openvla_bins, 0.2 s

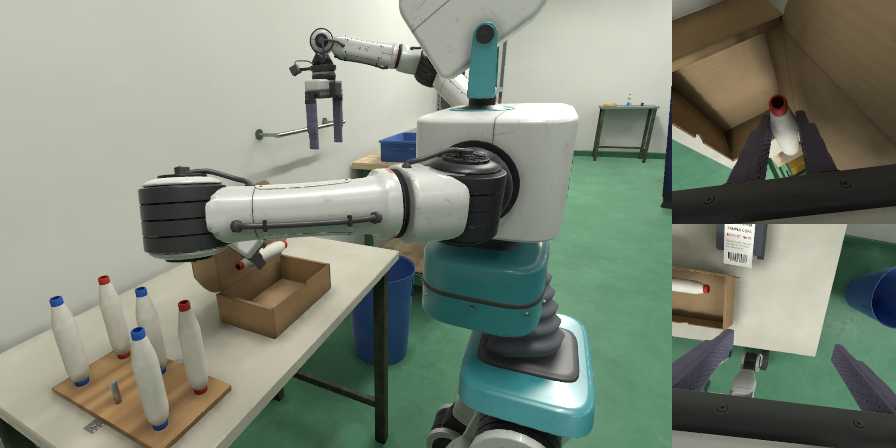R -26 -236 1112, 4 94 33, 47 -31 83, 128. L -198 84 937, 11 44 89, -82 -47 33, 32. Base. Camera 515, -4 -94 -33

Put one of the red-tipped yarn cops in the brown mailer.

128 128 128 128 128 128 255 128 128 128 128 128 128 61 128 128 128
